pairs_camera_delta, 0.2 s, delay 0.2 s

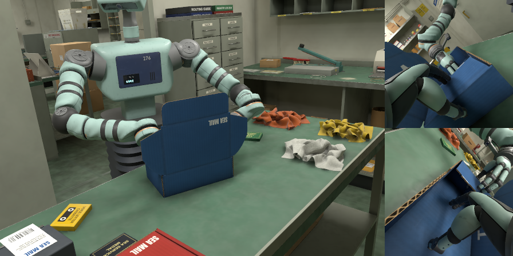R -41 156 1103, 9 94 32, 91 -21 36, 81, tips 14 -6 103, 17 89 104, 4 90 105. L 76 80 1118, -21 96 17, 86 10 50, 64, tips 13 -1 105, 18 -78 105, 4 -78 106. Base. Camera 510, -7 -95 -32

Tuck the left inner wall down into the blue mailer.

R: position x=+0 y=+13 z=+4 rotation rx=-0.1 ry=-0.4 rz=+1.4 grip=-1 thumb thumb_x=+1 thumb_y=+0 thumb_z=+0 index index_x=+0 index_y=+0 index_z=+0 middle middle_x=-2 middle_y=+0 middle_z=+1 | L: position x=+1 y=+2 z=-1 rotation rx=+0.1 ry=+0.0 rz=+0.1 grip=-2 thumb thumb_x=+0 thumb_y=-1 thumb_z=+0 index index_x=+0 index_y=+0 index_z=+0 middle middle_x=-1 middle_y=+3 middle_z=-1 | base forward=+0 left=+0 turn_left=+0.0
